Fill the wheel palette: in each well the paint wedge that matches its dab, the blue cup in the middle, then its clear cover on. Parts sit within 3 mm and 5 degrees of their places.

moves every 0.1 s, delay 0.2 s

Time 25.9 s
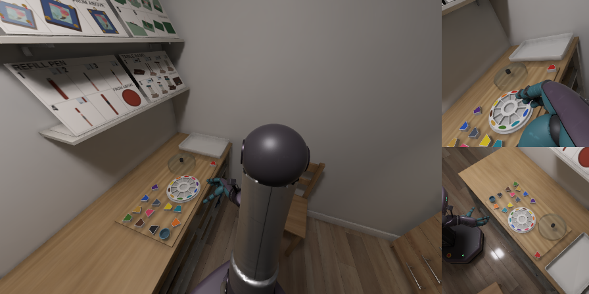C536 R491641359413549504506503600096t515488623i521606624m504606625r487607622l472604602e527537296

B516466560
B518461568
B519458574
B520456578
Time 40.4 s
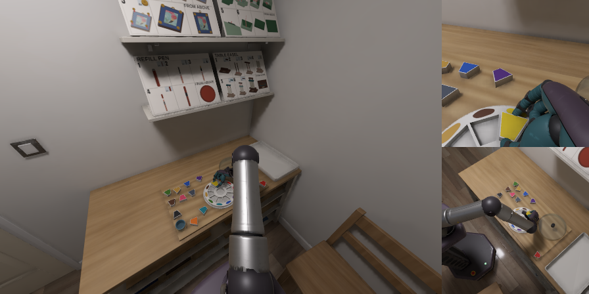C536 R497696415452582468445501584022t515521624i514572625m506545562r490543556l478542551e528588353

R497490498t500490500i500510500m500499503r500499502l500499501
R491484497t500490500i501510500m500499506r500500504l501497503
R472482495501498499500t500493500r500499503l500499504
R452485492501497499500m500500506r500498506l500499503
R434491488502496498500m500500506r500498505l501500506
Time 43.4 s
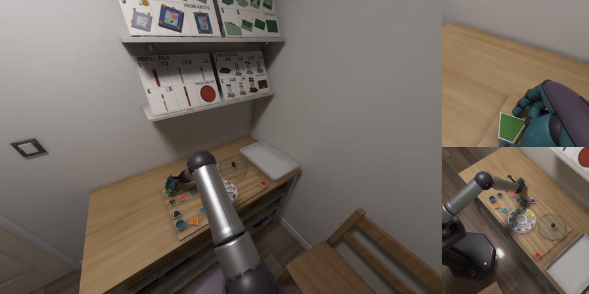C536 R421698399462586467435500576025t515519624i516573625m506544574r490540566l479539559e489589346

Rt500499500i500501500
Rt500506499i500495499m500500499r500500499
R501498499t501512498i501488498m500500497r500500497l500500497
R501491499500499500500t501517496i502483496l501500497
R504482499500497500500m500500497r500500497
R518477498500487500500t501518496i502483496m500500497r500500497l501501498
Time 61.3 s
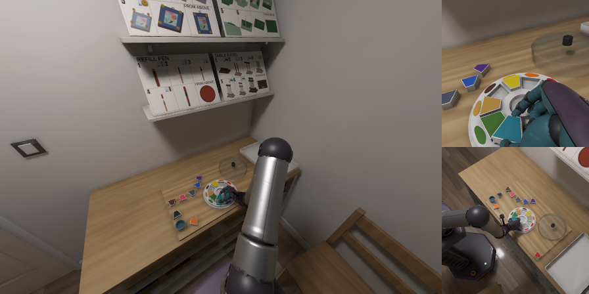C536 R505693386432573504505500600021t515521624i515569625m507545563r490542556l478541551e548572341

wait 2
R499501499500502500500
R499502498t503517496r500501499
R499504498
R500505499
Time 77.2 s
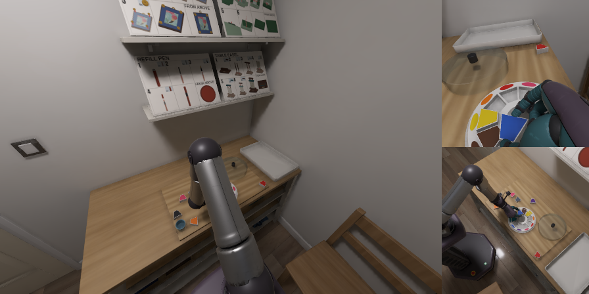C536 R497688396490573568599500515021t515521624i516569625m506545562r490542556l478542551e494570337

R517500487500542500500
R518500487499546501500
R519501487499548501500
R519502488499548501500
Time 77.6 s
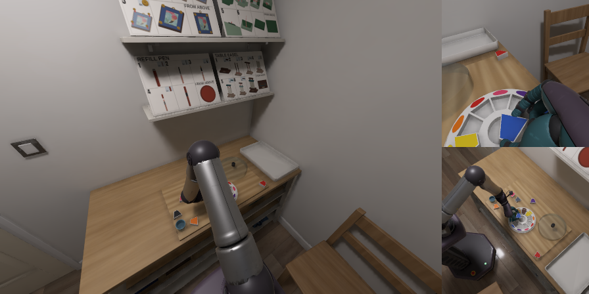C536 R503688392521572566595500470021t515521624i516569625m506545562r490542556l478542551e493574340

R519503490500545500500
R517505492500540500500
R513509494500530500500
R509512496500519500500
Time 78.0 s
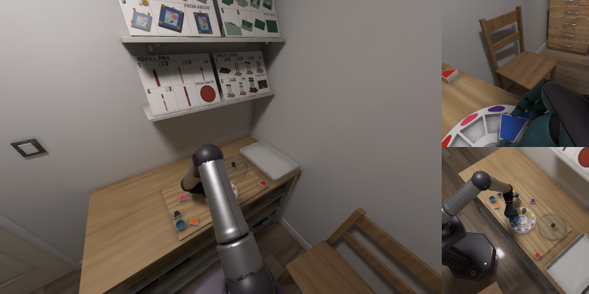C536 R510689388550573547568500427021t515521624i516569625m506545562r490542556l478542551e496582346

R505509497500510500500
R503505499
hold
hold
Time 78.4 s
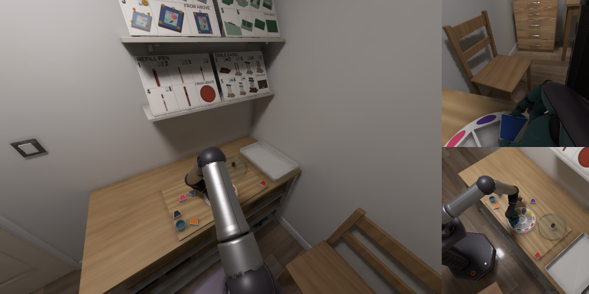C536 R512693387557573537554500416021t515521624i516569625m506545562r490542556l478542551e498587349

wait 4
R502500500
hold
hold
R501499499
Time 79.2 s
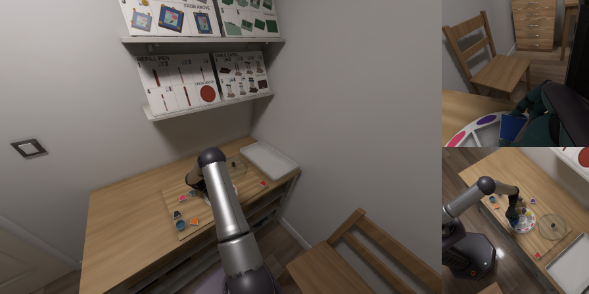C536 R513693387558573537554500416021t515521624i516569625m506545562r490542556l478542551e498587349

hold
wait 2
R500500500t503518496i501484496r500501500
R500501500
R500503499
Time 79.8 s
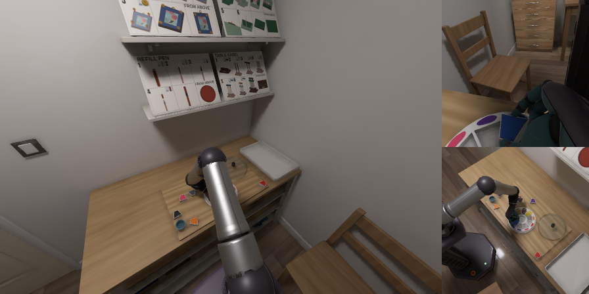C536 R513693387557573537554500416021t516521624i515569625m506545562r490542556l478542551e498587349

R501504499
R501505499
R501505499
R500506499
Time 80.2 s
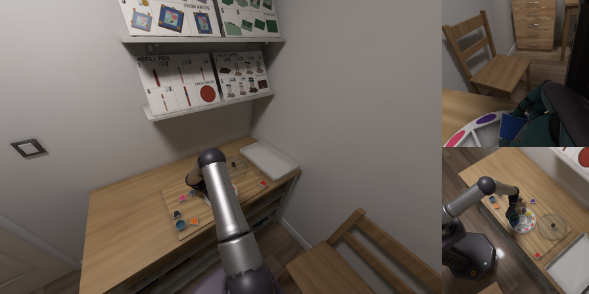C536 R513694387558573537554500416021t517521624i514569625m506545562r490543556l478542551e498588349

R500506499
Rt500518496i503483496
hold
R501499499
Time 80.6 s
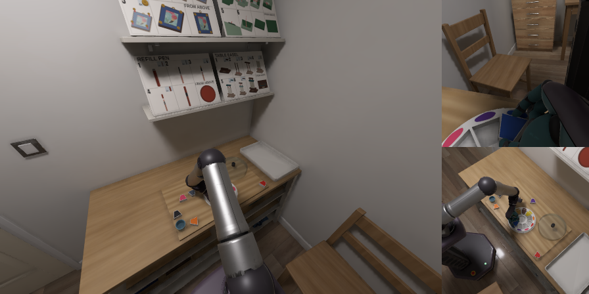C536 R513696387558573537554500416021t517521624i514569625m506545562r490543556l478542551e498590350

hold
hold
hold
hold
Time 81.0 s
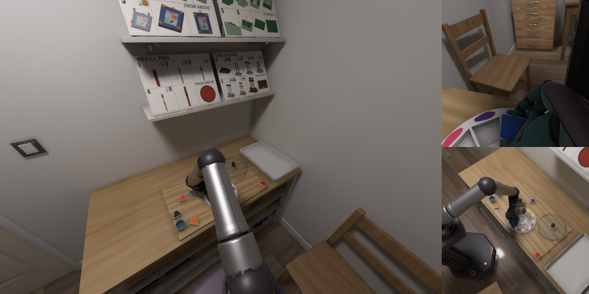C536 R513696387557573537554500416021t516521624i515570625m506545562r490543556l478542551e498590350

hold
R500499500t501513497i502487497
Rt500505499i500496499
R500498500t500499500i500501500
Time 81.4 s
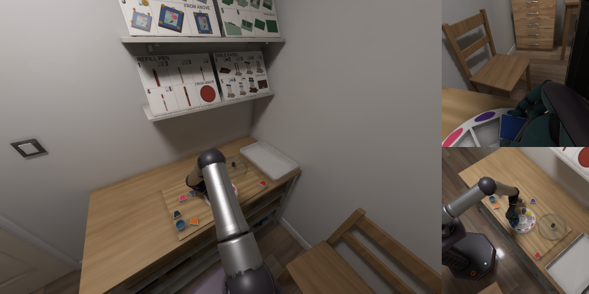C536 R513696387557573537554500416021t516521624i515570625m506545562r490543556l478542551e498589350

R500497499t500497500i500503500
R499490500500499500500t500495500i500505500
R495484503500497500500t500488500i500513500m500499505r500498504l500498503
R480482513500489500500t500492500i500511500m500499506r500499504l500499503
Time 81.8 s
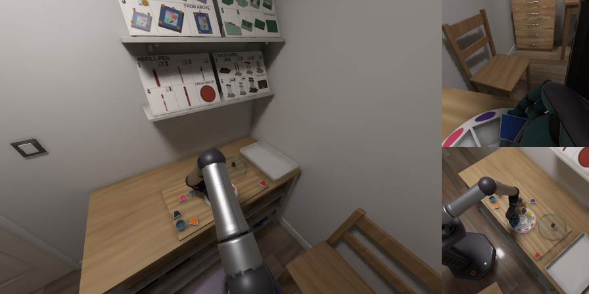C536 R513695387557573537554500416026t515518624i515573626m506545562r490543556l478542551e498589349

R464486524500480500500i500507500m500501507r500498507l501498506
R450491534500472500500i500501500m500500506l500499503
R444496539500468500500m500500505r500500504
R442498540501466500500m500499504r500500502l500500502
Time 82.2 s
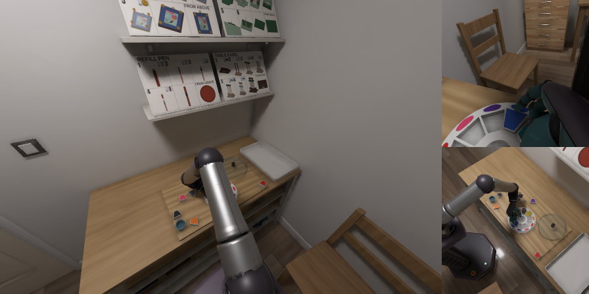C536 R503690394550573547568500427039t515510624i515583626m506544570r490541563l478540556e493587347

R441499541501465500500t500501500r500500502
R442499541501466500500
R444500541500467500500r500500501l500500501
R451501537500471500500
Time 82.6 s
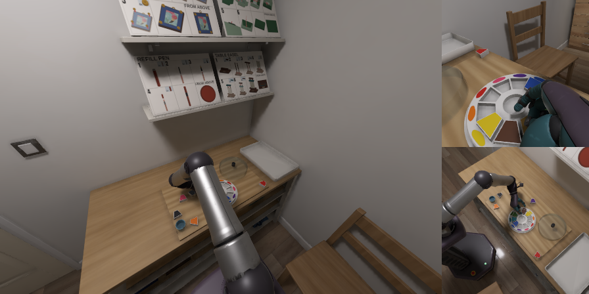C536 R483690408529573562591500458038t515511624i515583626m506543574r490541565l478540558e485590345

R460502532500476500500l501500501
R474504524500483501500
R486507517500490501500
R495505510l500499501
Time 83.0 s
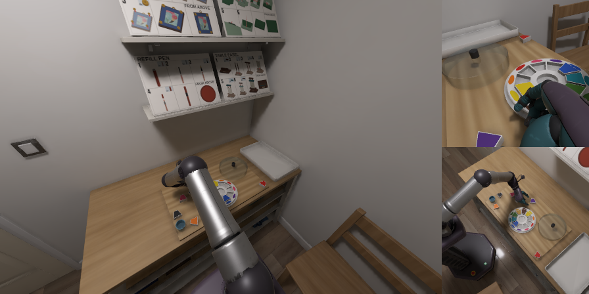C536 R468690419511573567599499485037t515511624i515583626m506543574r490541566l479540559e481594344

R499503505501498500500
hold
hold
hold
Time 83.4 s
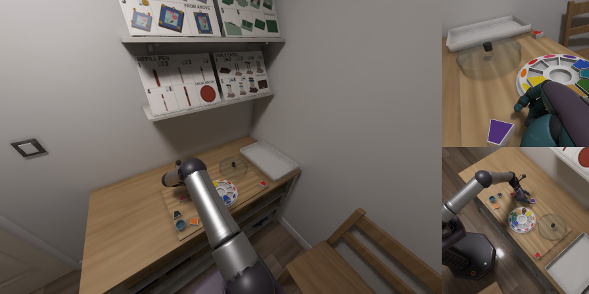C536 R466692422508573568599500489037t515511624i515583626m506543574r490541566l479539560e481596344

hold
R502504503t500505500i500496500
R503508508
R503514514i500496500
R503517517t500504500i500495500
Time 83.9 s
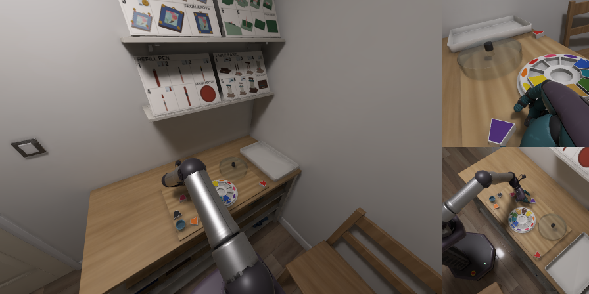C536 R466693423508573568599500489033t515514624i515580626m506543574r490541566l479539560e481598345

R503516515i500495500
R503511511t500503500i500494500
R502506506t500503500i500494500
Rt500504500i500494500
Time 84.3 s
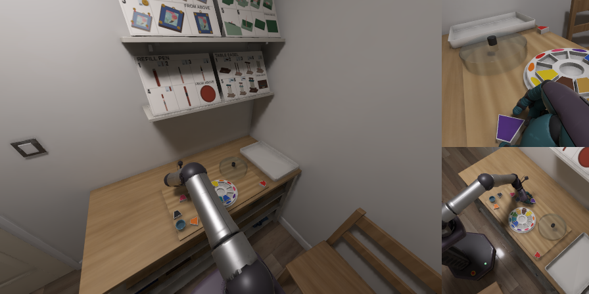C536 R467698428508573568599500489026t515518624i515575626m506543574r490541566l479539560e480605346

R501500500i500494500
Rt499500500i500498499
Rt500506499i501492498m500500499l500500499
R501498500t501513497i502486496m500500497r500500497l501500497
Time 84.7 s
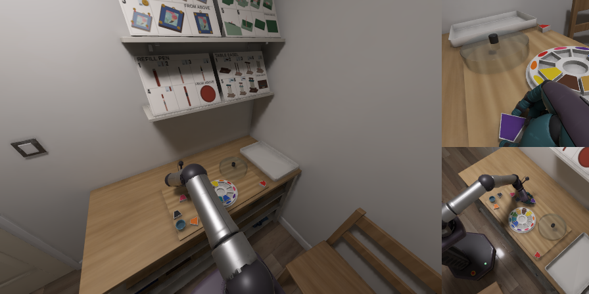C536 R467699429508573568599500489023t515519624i515571626m506543574r490541566l479539560e480606347

R501489499t501518496i502483495
R504479497m500500497
R518471488500502501500i502483496m500500497r500500497l501500497e510465496
R535470476500505501500m500500497e515454494
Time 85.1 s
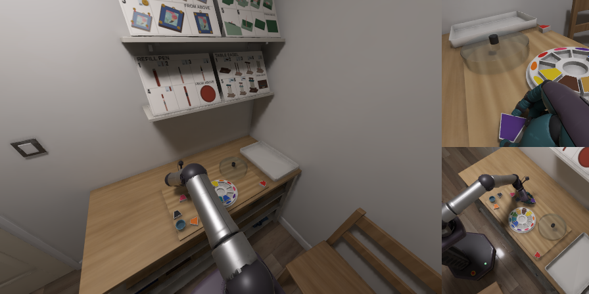C536 R467696429507573568599500489021t515521624i515569625m506543571r490540563l479539557e481603346

R552477466500508500500m500500497r500500497
R562487459500509500500m500500497r500500497l500500498
R568495455499510500500
R570499454499511500500m500500497r499501497l500501498
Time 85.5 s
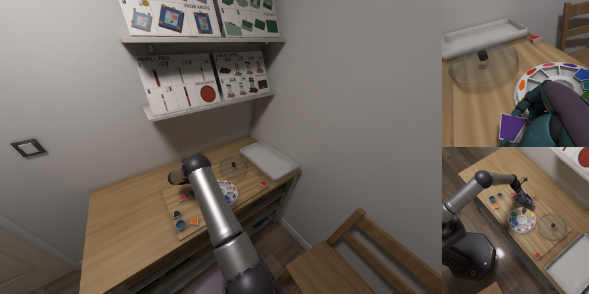C536 R480689420512573568599500483021t515521624i515569625m506544567r491540560l480539554e487588344

R570500453499511500500
R568501454500511500500
R563502457500510500500m500501498r500501499l500501499
R555505463500508500500
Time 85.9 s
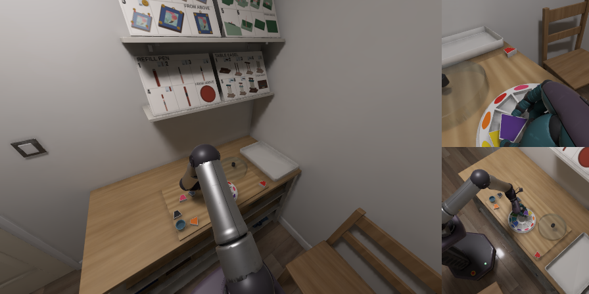C536 R503689405519573566596501472021t515521624i515569625m506544564r490541557l479540552e495578343

R540509474499506499500
R525512483t502517496r500501499l500501499
R512509492
R505505496500501500500
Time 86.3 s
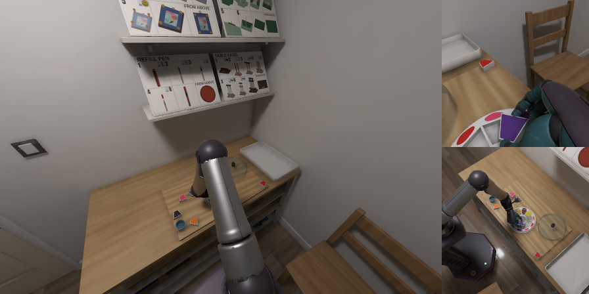C536 R518691395524573564593500464021t515521624i515569625m506545563r490542557l479541551e499575343

hold
hold
hold
hold
R500500499
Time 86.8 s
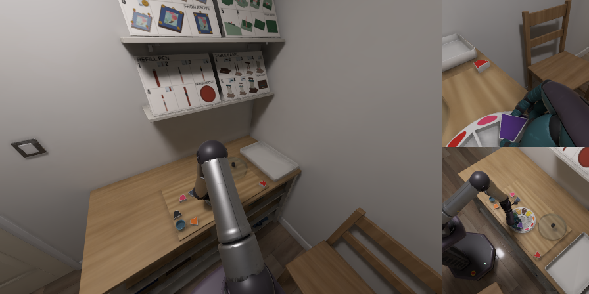C536 R519693394525573564593500464021t516521624i515569625m506545563r490542556l478542551e499576343

R500502499
R501503499
R501505500
R501505500
R500505500
R500505499
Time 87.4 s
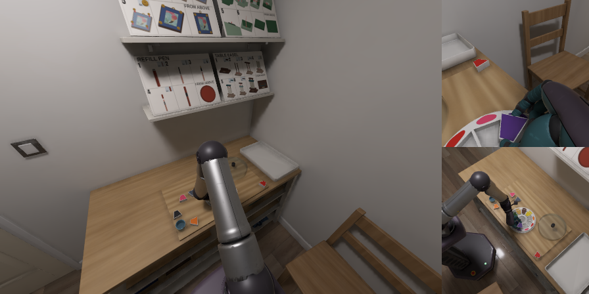C536 R519694394525573564593500464021t516521624i515569625m506545563r490542556l478542551e499577344

R500505499
hold
R501502499
hold
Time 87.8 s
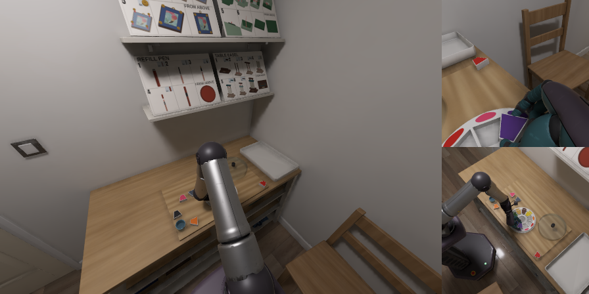C536 R519696394525573564593500464021t516521624i515569625m506545563r490542556l478542551e498579345

hold
Rt501508499i501491498
R501499499t500501500i499500500
Rt500498500i500502500
R500497499t500496500i500504500
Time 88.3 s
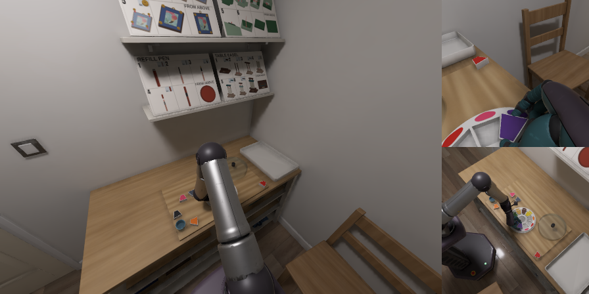C536 R519696394525573564593500464022t516520624i516569625m506545563r490542556l478542551e498579345

R499490499499500501500t500490500i501512500m500499503r500499502l500499501
R496483497497499502500t500490500i500513500m500499506r500497503l500498505
R488481491490496504500t500495500i500509500r500498506l500499504
R478483485482493506500m500500506l501498504
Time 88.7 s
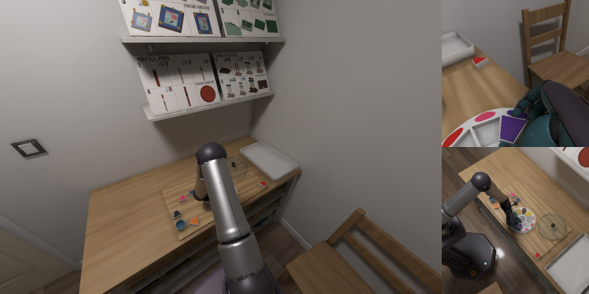C536 R519695394524574563593500464032t516514624i516577626m506544564r490542557l478541551e499576343

R470489480475490508500m500500506r500500503l501499504
R466492479472489508500t499500500r500500502l501499504
R464495478471488508500r500500502
R463497478470488508500r500500502
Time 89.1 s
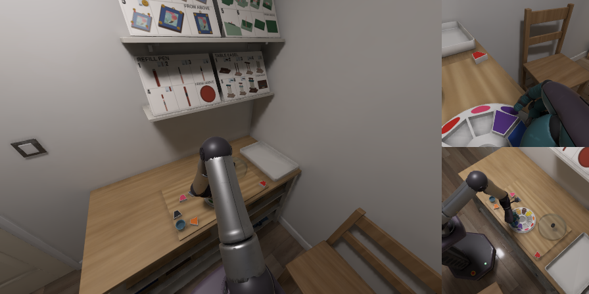C536 R512690389515586549596500471038t516511624i515583626m506543572r490540562l479539557e505569340

R461498477468487507500r500500502
R459498477466487506500r500500502
R455499475463486505500l500500501
R452500473461486504500
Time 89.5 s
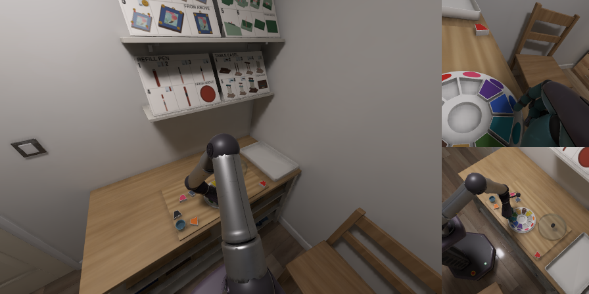C536 R499690380503598518599500485038t515510624i515583626m506543574r490540565l479539559e509569341

R449501471459485502500
R447502470458484500500
R451503471461485499500
R457505473466487498500
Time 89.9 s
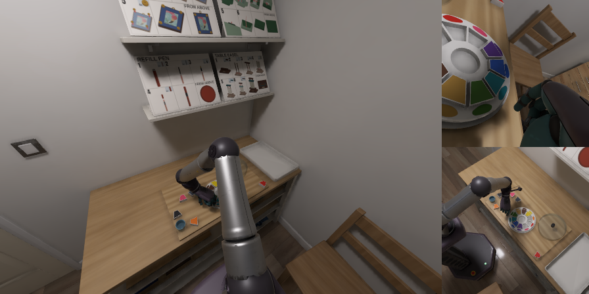C536 R483690370501597474600499501038t515510624i515583626m506543574r490540566l479539560e506579347

R471507478476491498500
R482508483485494499500
R493506490
hold
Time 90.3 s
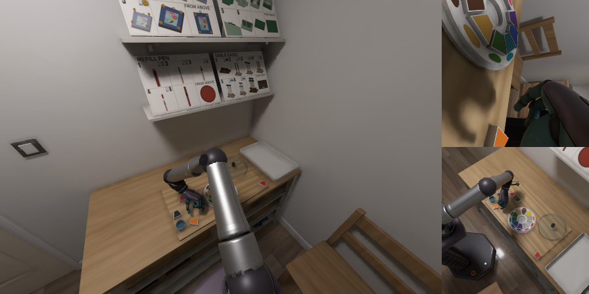C536 R470691360509581442599500515038t515510624i515583626m506543574r490540566l479539560e498592351

R500501498499500500500
hold
hold
hold
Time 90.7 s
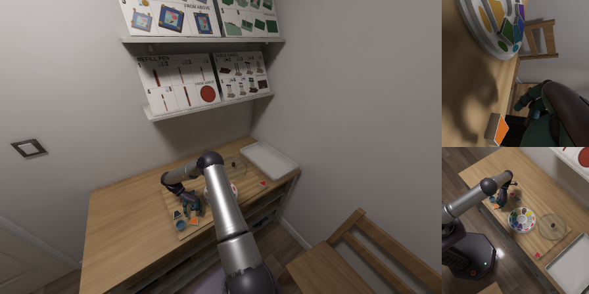C536 R469692359510579439599500517038t515510624i515583626m506543574r490540566l479539560e497594351

R502503496t500505500i499495500
R503507493
R503513488500501500500
R503517486t500504500i500495500
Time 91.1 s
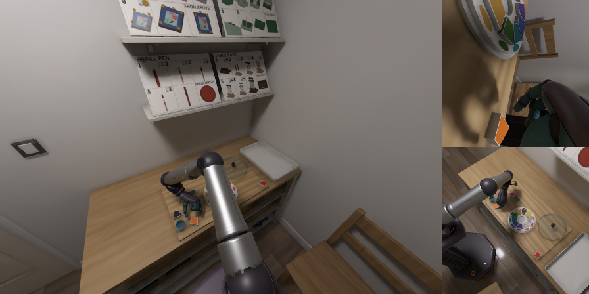C536 R469693358510579439599500516033t515513624i515580626m506543574r490540566l479539560e497594351

R503515487t500504500i500494500
R503511490i500494500
R502506494t500504500i500494500
Rt500504500i500494500m500500501
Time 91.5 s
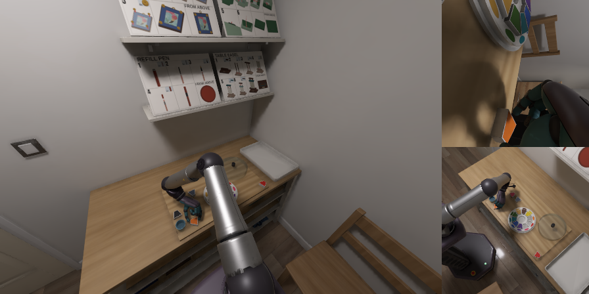C536 R470698354510579439599500516026t515518624i515574626m506543574r490540566l479539560e497596352

Rt500504500i500493500
Rt501500500i500497499
Rt501507499i502491498m500500499r500500499l500501499
R500498499t501514497i502485496m500500497r500500497l501500497
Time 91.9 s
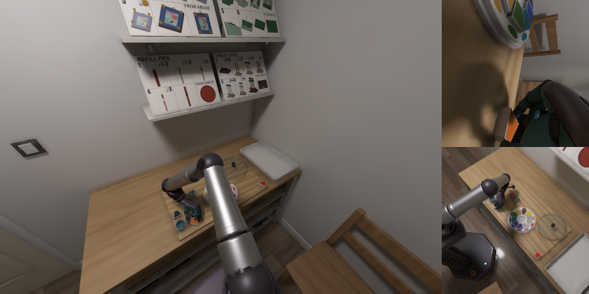C536 R470699353510579439599500516022t515519624i514570626m507543574r490540566l479539560e496596352

R500490499t501518496i502483495
R502481502501498500500m500500497r500500497l501500497
R510472516501490500500t502518496i503482495m500500497r500500497l501500497e502481494
R519470533500479500500t501518496m500500497r500500497e503478492
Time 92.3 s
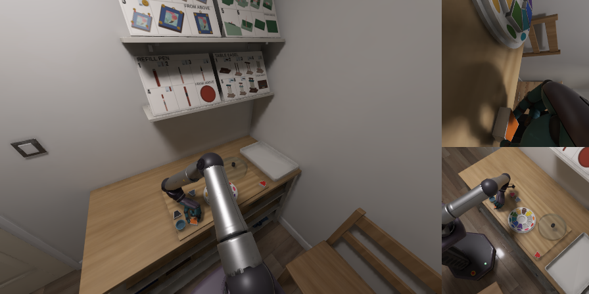C536 R470696353510579439599500516021t515520624i515569625m507543571r490540563l479539557e497594351

R527477550500469500500m500500497r500500497l500500498
R533487560500462500500m500500497r500500497l500500498
R536495566500459500500
R538498567500457500500m500500497r500501498l500501498
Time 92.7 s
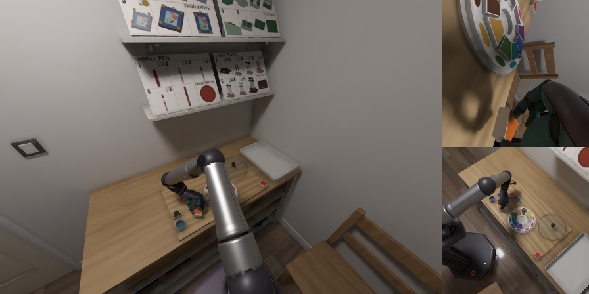C536 R477688367526579444590500543021t515520624i515569625m507543568r491540559l479539554e498588349

R538499567501457500500
R539499567501456500500
R539500566501456500500t502518496m500501498r499501499l500501499
R539500565501457500500
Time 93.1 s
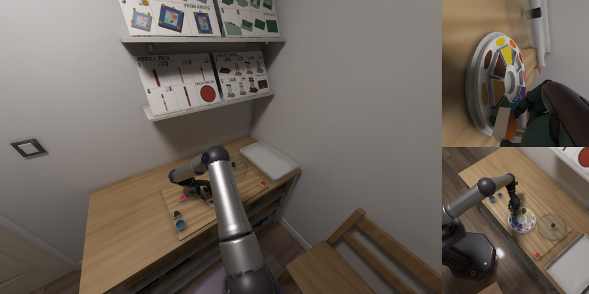C536 R490688390549579462560501580021t515520624i515569625m507543565r491540557l479540552e504585349

R535502559501461500500
R531505550501466500500m500501499r500502499l500501499
R522510535501475500500
R514512521501484501500
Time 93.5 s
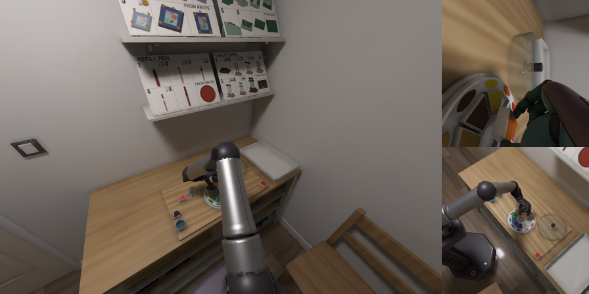C536 R502689411561578487520501598021t515521624i515569625m507545563r490541557l478541551e512581350

R507510509
hold
hold
hold
